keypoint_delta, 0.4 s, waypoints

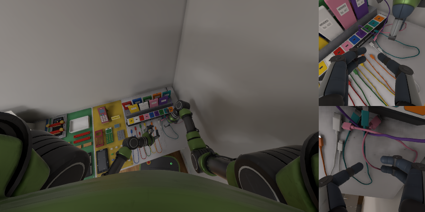R 99 914 325, 0 100 0, 81 0 58, 35, tips 0 -27 130, 12 26 131, -12 26 131. L -39 840 253, 29 62 73, 83 21 -51, 25, tips 0 22 145, 12 -21 146, -12 -20 146. Base. Head 3 62. Camera 953, 0 88 47, 100 0 0

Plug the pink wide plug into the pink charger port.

R500515500496501497503501502t500500500i500500500m500500500 L500500500504501498496499503t500500500i500500500m500500500 E500500
